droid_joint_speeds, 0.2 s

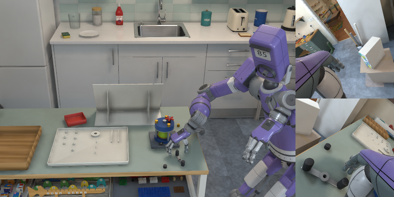R joints 63 49 -64 121 19 -78 71, 466 -157 25, 0 -1 -100, 100 -7 0, 72, tips 15 3 125, 24 90 125, 6 90 126, -10 41 66. L joints 48 86 24 127 84 -108 49, 362 385 397, 0 0 -100, -94 -34 0, 96, tips 15 12 123, 21 -106 124, 4 -106 125, -13 -107 122. Torso joints 436. Base. Camera 1018 1305 1169, -22 -86 -47, -97 24 2

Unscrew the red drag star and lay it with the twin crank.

[0.03, 0.01, 0.02, 0.05, 0.04, -0.05, -0.01, 0.25, 0.000, 0.000, 0.000, 0.000, 0.000, 0.000, 0.000, 0.000, 0.000, 0.000, 0.000, 0.000, 0.00, 0.00, 0.00, 0.00, 0.00, 0.00, 0.00, 0.00, 0.000, 0.000, 0.000, 0.000, 0.000, 0.000, 0.000, 0.000, 0.000, 0.000, 0.000, 0.000, 0.000, 0.000, 0.000, 0.00]
